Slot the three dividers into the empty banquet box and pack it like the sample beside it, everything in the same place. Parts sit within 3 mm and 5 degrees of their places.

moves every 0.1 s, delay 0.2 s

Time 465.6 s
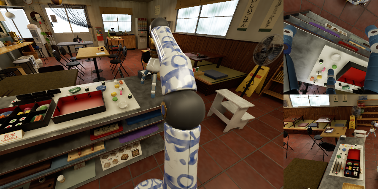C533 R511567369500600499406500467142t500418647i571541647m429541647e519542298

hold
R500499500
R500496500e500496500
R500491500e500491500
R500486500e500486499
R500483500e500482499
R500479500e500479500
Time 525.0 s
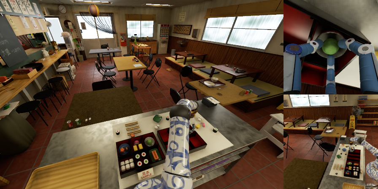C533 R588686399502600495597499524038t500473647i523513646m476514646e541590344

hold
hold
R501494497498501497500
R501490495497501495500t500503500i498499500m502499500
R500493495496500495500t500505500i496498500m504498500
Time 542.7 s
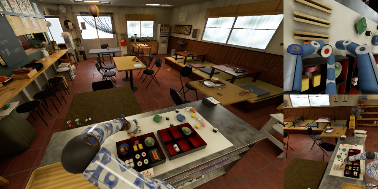C533 R485670390531577556594468492030t500476647i518510645m480512646e454575290

R563501489
R563501489
R563501489
R563501489499501499500
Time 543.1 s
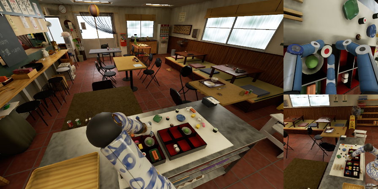C533 R512671386531577556594468491030t500476647i518510645m480512646e469563300

R563500489
R563500489500501500500
R564501489
R564501489e552495513
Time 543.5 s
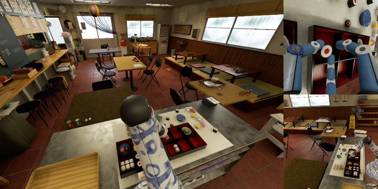C533 R542671381532577556594468490030t500476647i518510645m480512646e497553312

R562501488499501500500
R559500489m502496499
R549500491
R536500493
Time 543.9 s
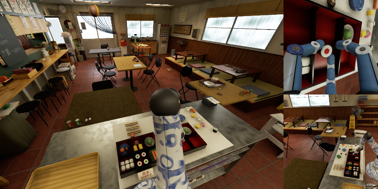C533 R568672376532577555594468490030t500476647i518510645m479512646e518552317

R519500496
hold
R501499500
hold
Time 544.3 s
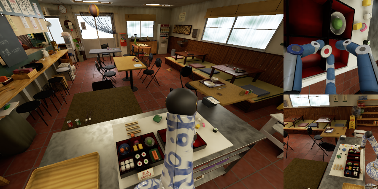C533 R578672374532577555594468490030t500476647i518510645m479512646e526552317

R500501500
R500507500501500500500
R500514500501499500500
R500520499501498499500
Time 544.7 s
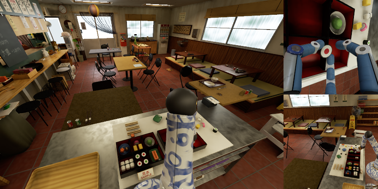C533 R578672374532577555594468490030t500476647i518510645m479512646e526552317

R500522499501498499500e499519523
R500520499e499518520
R499516500501499500500
R499511500501499500500
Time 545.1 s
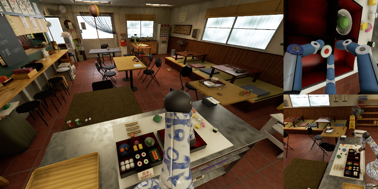C533 R578681374532576557594467491030t500476647i518510645m479512646e527558324

R500507500
hold
R500501500m502498499
Rt500501500m501499500
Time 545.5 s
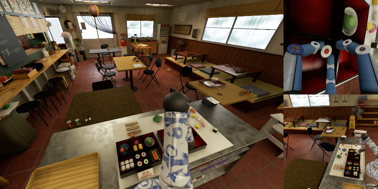C533 R578685374531575558594467492030t500476647i518510645m479512646e527563329

Rt500499500m499500500
Rt500498500i501501500m499501500
Rt500498500i502501500m498501500
Rt500497500i503502500m498501500
Rt500497500i504502500m497501500
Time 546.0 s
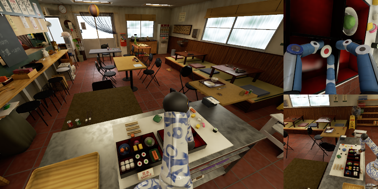C533 R578686374531575558594467492032t500475647i518510645m478513647e527563329

Ri504502501
Ri504502501
Ri503502501
Rm500501500
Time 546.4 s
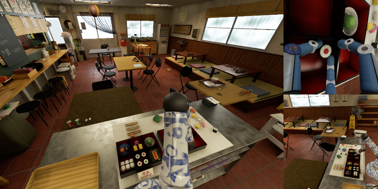C533 R578686374531575558594467492040t500471647i523513646m475514647e527563329

hold
Ri501501500
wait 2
R500487500
R501472500500499499500
R508460502498498497500
R517458507494495495500t500498500i502501500m498501500
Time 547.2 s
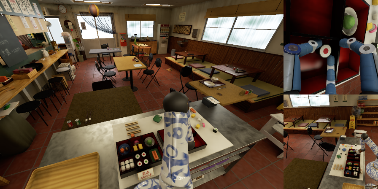C533 R578684374531575558594467492042t500471647i525515646m475515647e527562327

R533471514488491490500
R548487518483488485500i502501500
R554499522480486483500
R555504522480485483500
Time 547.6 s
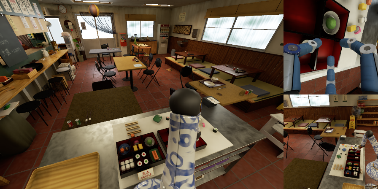C533 R586668378533578554591459503045t500470647i526515646m474515647e530552316

R556506521480484484500
R556506522479484486500
R556505522479484487500
R555506522478484487500
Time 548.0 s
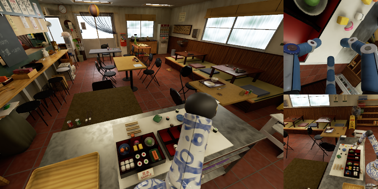C533 R612670387544582536572444541046t500469647i527516646m473516647e554562318

R554507523478484488500
R553508523478484489500
R550508522479485490500
R545509521480486492500
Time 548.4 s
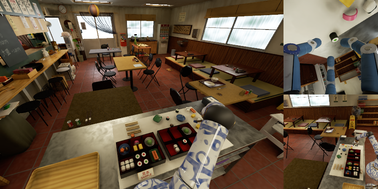C533 R636672396552583520549452573046t500469647i527516646m473516647e570581324

R532515515485490494500
R519521509492494496500
R507516506497496497500
R502508503499498499500
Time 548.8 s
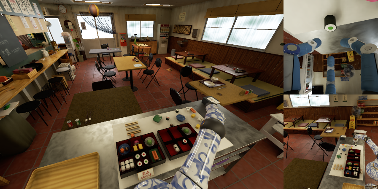C533 R653675402557582508533468589046t500469647i527516646m473516647e574602330

hold
hold
R499500501
hold
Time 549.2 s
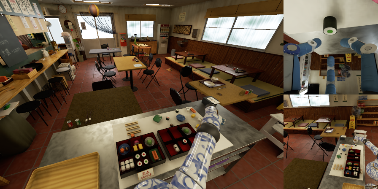C533 R655680403558581507530471591046t500469647i527516646m473516647e574610332

hold
R499499501
hold
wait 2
R501510498500496500500
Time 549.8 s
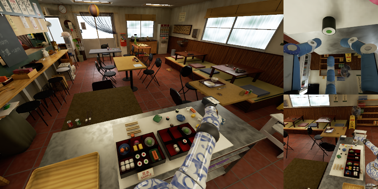C533 R655679403558581507529471591046t500469647i527516646m473516647e574610332

R501519497500492500500
R501519498500493500500
R500514499
R500508500
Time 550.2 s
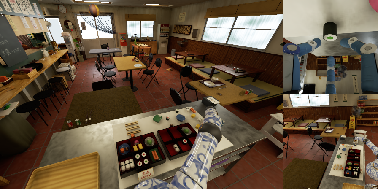C533 R655684403558581511523471593046t500469647i527516646m473516647e575609331

hold
hold
Rt500503500i498499500m503498500
Rt500506500i496498500m505497500
hold
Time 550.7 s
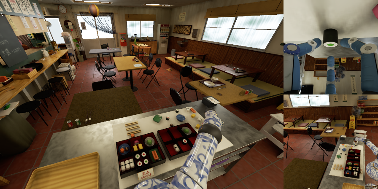C533 R655687403557581512522471593046t500470647i527516646m473515647e576610331

Rt500506500i496497500m505497500
Ri496497500
Rt500502499i499499499m502499499
Rt500503498i496497498m504498498
